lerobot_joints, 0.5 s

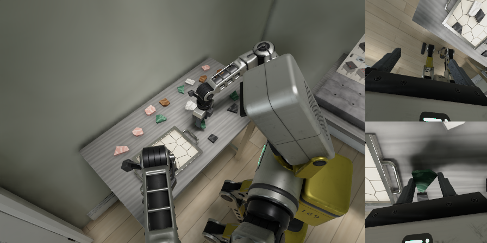R joints 94 55 -112 114 84 -72 67, 393 -230 851, 0 0 -100, -13 -99 0, 51. L joints -27 131 46 121 -54 81 -126, 339 218 1082, 0 0 -100, 0 -100 0, 110. Torso joints 392. Base. Camera 179 394 1766, 26 -51 -82, -89 -46 0
{"right_j1.pos": 93.8, "right_j2.pos": 54.6, "right_j3.pos": -112.0, "right_j4.pos": 113.6, "right_j5.pos": 84.1, "right_j6.pos": -72.0, "right_j7.pos": 67.0, "right_grip.pos": 47, "left_j1.pos": -27.4, "left_j2.pos": 130.6, "left_j3.pos": 46.5, "left_j4.pos": 121.0, "left_j5.pos": -53.8, "left_j6.pos": 81.4, "left_j7.pos": -126.4, "left_grip.pos": 100, "t1.pos": 392.3, "forward.pos": 0.0, "left.pos": 0.0, "turn_left.pos": 0.0}

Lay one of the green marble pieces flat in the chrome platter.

{"right_j1.pos": 92.8, "right_j2.pos": 30.7, "right_j3.pos": -107.2, "right_j4.pos": 97.2, "right_j5.pos": 90.2, "right_j6.pos": -74.3, "right_j7.pos": 17.6, "right_grip.pos": 38, "left_j1.pos": -27.6, "left_j2.pos": 130.5, "left_j3.pos": 46.3, "left_j4.pos": 121.2, "left_j5.pos": -54.1, "left_j6.pos": 81.0, "left_j7.pos": -126.3, "left_grip.pos": 100, "t1.pos": 394.8, "forward.pos": 0.0, "left.pos": 0.0, "turn_left.pos": 0.0}
